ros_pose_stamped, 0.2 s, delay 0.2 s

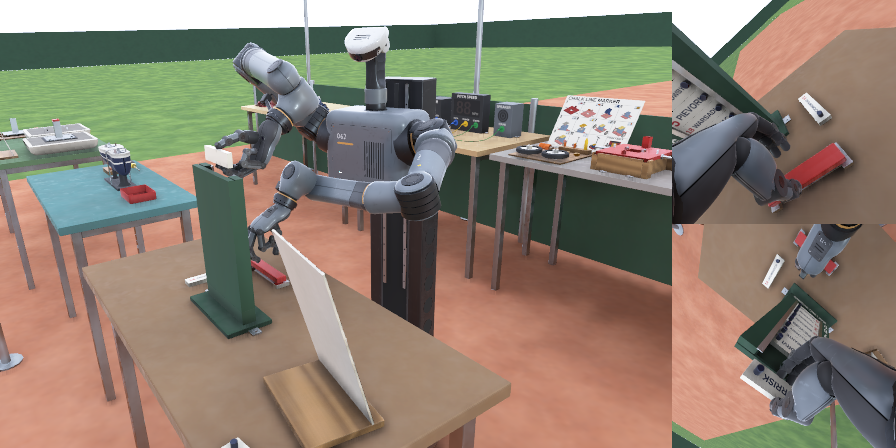R 629 -6 376, 96 -28 0, -1 -1 -100, 27, tips 16 25 124, 25 68 125, 6 68 125, -14 43 57. L 468 -73 73, -1 -1 -100, -97 26 0, 44, tips 17 -16 124, 26 -77 125, 6 -77 125, -13 -40 66. Base. Camera 1345 895 612, -73 -60 -34, -63 78 -3
right_pose: {position: {x: 0.6289, y: -0.0061, z: 0.3761}, orientation: {x: -0.428, y: 0.564, z: -0.567, w: 0.420}}
right_gripper: {position: 0.0272}
right_thumb: {thumb_x: 0.0162, thumb_y: 0.0246, thumb_z: 0.1237}
right_index: {index_x: 0.0254, index_y: 0.0683, index_z: 0.1250}
right_middle: {middle_x: 0.0056, middle_y: 0.0682, middle_z: 0.1247}
right_ring: {ring_x: -0.0135, ring_y: 0.0427, ring_z: 0.0565}
left_pose: {position: {x: 0.4679, y: -0.0730, z: 0.0734}, orientation: {x: 0.610, y: -0.792, z: 0.002, w: 0.005}}
left_gripper: {position: 0.0442}
left_thumb: {thumb_x: 0.0170, thumb_y: -0.0162, thumb_z: 0.1239}
left_index: {index_x: 0.0262, index_y: -0.0767, index_z: 0.1248}
left_middle: {middle_x: 0.0056, middle_y: -0.0770, middle_z: 0.1248}
left_ring: {ring_x: -0.0131, ring_y: -0.0403, ring_z: 0.0665}
base: {forward: 0.0000, left: 0.0000, turn_left: 0.000}

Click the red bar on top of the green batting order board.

right_pose: {position: {x: 0.6304, y: -0.0067, z: 0.3740}, orientation: {x: -0.426, y: 0.566, z: -0.569, w: 0.418}}
right_gripper: {position: 0.0122}
right_thumb: {thumb_x: 0.0177, thumb_y: 0.0385, thumb_z: 0.1207}
right_index: {index_x: 0.0245, index_y: 0.0609, index_z: 0.1236}
right_middle: {middle_x: 0.0056, middle_y: 0.0615, middle_z: 0.1227}
right_ring: {ring_x: -0.0134, ring_y: 0.0427, ring_z: 0.0564}
left_pose: {position: {x: 0.4651, y: -0.0734, z: 0.0600}, orientation: {x: 0.607, y: -0.795, z: -0.002, w: 0.005}}
left_gripper: {position: 0.0444}
left_thumb: {thumb_x: 0.0171, thumb_y: -0.0163, thumb_z: 0.1239}
left_index: {index_x: 0.0258, index_y: -0.0768, index_z: 0.1248}
left_ring: {ring_x: -0.0132, ring_y: -0.0403, ring_z: 0.0666}
base: {forward: -0.0001, left: 0.0000, turn_left: 0.000}
